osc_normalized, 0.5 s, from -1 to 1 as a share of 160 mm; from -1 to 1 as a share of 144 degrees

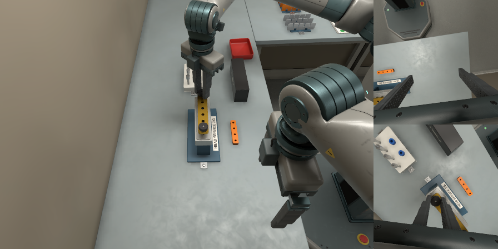R 635 -104 144, 0 0 -100, -69 72 0, 26. L 504 273 247, 0 0 -100, 0 100 0, 128. Base. Camera 647 477 729, 5 -61 -79, -100 -1 -5

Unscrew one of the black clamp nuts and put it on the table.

[-0.001, 0.000, -0.005, -0.001, 0.000, -0.421, 0.35, 0.000, 0.000, 0.000, 0.000, 0.000, 0.000, -1.00, 0.000, 0.000, 0.000]
